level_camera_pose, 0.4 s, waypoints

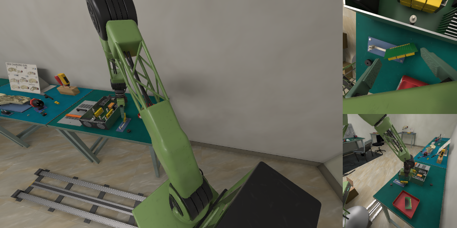R -390 610 693, -11 98 -14, -34 9 93, 104. Camera 693, 0 67 74, 100 0 0
R402652423489598486466509593104

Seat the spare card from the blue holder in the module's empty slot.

R401662422
